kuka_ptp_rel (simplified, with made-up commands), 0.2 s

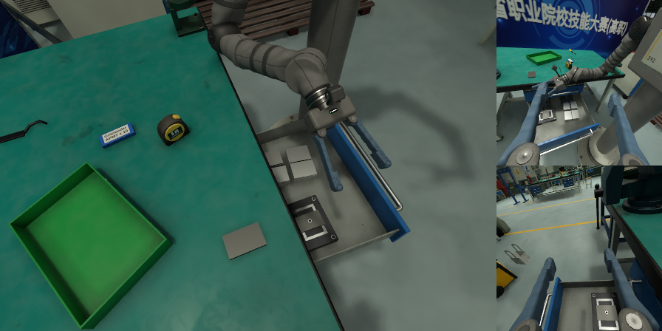R joints 6 22 -26 112 16 -50 -144, 605 -129 847, 87 28 -40, 30 -96 -2, 101. L joints 36 40 -18 105 -92 106 -87, 445 123 1096, -22 -93 -30, -97 23 0, 124. Camera 850 -355 1351, -52 0 -85, 13 99 -8

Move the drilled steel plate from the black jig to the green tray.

R: PTP_REL {A1 -1.56, A2 -0.88, A3 -0.40, A4 -4.39, A5 -1.58, A6 1.85, A7 -0.14}
